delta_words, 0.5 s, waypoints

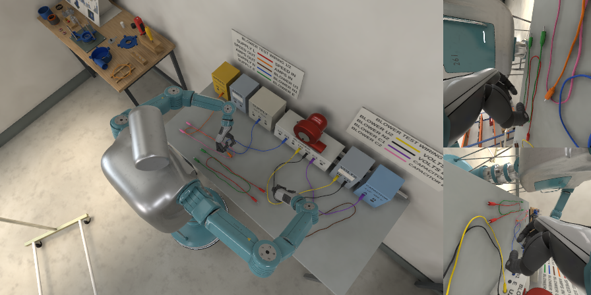R 167 1220 328, 21 77 61, -95 0 32, 13, tips 17 27 106, 18 66 108, 7 44 74. L -94 1264 559, 39 76 -51, 79 0 61, 13, tips 18 -27 106, 17 -67 108, 6 -43 74. Base. Camera 1358, -10 91 41, 99 11 0

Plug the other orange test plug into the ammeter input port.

R near 1 open 1t500500500i499501500m500500500 L down 44 tipaway 0 open 1t499500500i500499499m500500500 B500500500
